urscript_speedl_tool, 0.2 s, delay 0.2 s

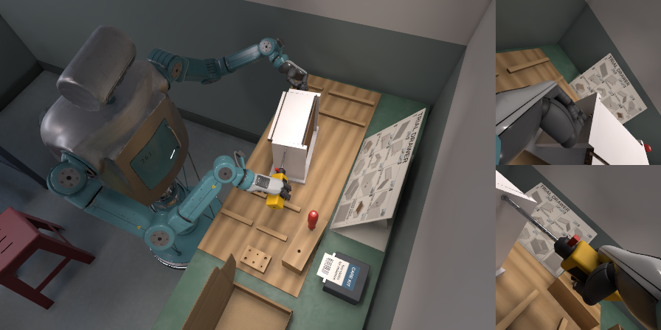R 2 993 475, 32 95 -5, 90 -32 -31, 0, tips 19 54 99, 24 50 112, 5 41 99. L 95 954 884, 3 15 -99, -87 -47 -10, 0, tips 21 -44 80, 17 -47 124, 6 -44 75. Base. Camera 1172, -9 85 52, 99 11 0

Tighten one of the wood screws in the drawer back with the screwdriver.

speedl(in_tool([-0.018, -0.001, -0.006, 0.00, 0.00, 0.00]), a=5) # right
rq_move(255) # right
set_thumb([0.000, 0.000, 0.000]) # right
set_index([0.000, 0.000, 0.000]) # right
set_middle([0.000, 0.000, 0.000]) # right
speedl(in_tool([0.001, -0.003, -0.020, 0.00, 0.00, 0.00]), a=5) # left
rq_move(255) # left
set_thumb([0.000, 0.000, 0.000]) # left
set_index([0.000, -0.007, 0.001]) # left
set_middle([0.000, 0.000, 0.000]) # left
set_base([0.000, 0.000, 0.00])
